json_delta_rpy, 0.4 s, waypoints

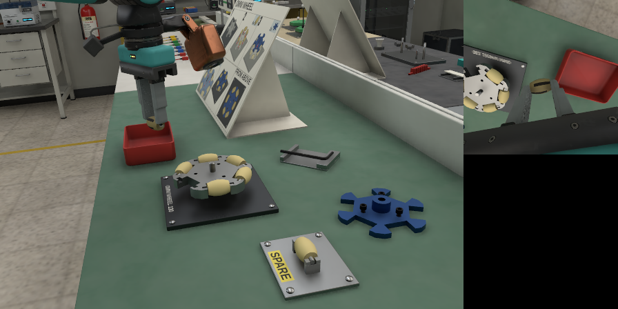R 685 185 965, 0 -1 -100, -18 98 -1, 32. Camera 441 -515 1194, 45 80 -40, 85 -52 -6

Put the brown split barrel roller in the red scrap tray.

{"arm": {"position": {"x": 11.5, "y": 110.1, "z": -15.8}, "rotation": {"roll": 0.5, "pitch": -0.1, "yaw": 0.0}, "grip": 0.23}}
